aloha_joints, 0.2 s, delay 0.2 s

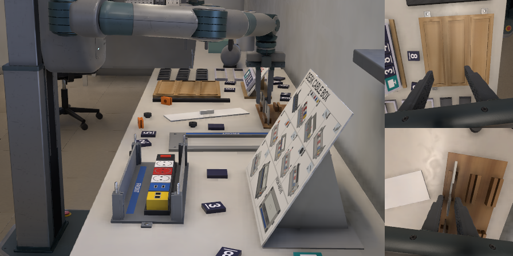R joints 89 12 -95 73 -89 84 -30, 689 -17 48, -1 0 -100, 100 2 -1, 26. L joints 124 65 -115 130 -76 86 -23, 445 339 177, 0 0 -100, -99 -11 0, 70. Torso joints 597. Base. Camera 510 -2032 533, -3 96 -28, 100 3 0
[2.159, 1.139, -2.014, 2.266, -1.329, 1.495, -0.398, 0.55, 1.550, 0.212, -1.660, 1.280, -1.559, 1.471, -0.528, 0.20, 0.597, 0.000, 0.000, 0.000]

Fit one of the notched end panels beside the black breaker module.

[2.159, 1.139, -2.014, 2.266, -1.329, 1.495, -0.398, 0.55, 1.539, 0.211, -1.664, 1.276, -1.569, 1.460, -0.528, 0.20, 0.597, 0.000, 0.000, 0.000]
